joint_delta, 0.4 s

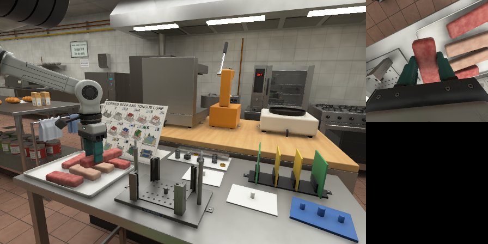R joints -94 85 118 121 -70 -69 -22, 581 183 130, 0 0 -100, 17 99 0, 42. Torso joints 585. Base. Camera 159 -352 400, 88 41 -22, 43 -90 3

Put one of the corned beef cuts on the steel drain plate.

R518520379563426397634490 T499 B500500500
